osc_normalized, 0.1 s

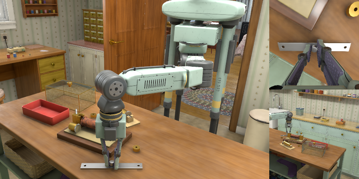R 886 -63 865, 0 0 -100, -47 88 0, 14. Base. Camera 1394 254 1331, -84 -41 -36, -44 90 2

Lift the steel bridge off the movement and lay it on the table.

[0.000, 0.000, -0.003, 0.000, 0.000, 0.000, 0.49, 0.000, 0.000, 0.000]
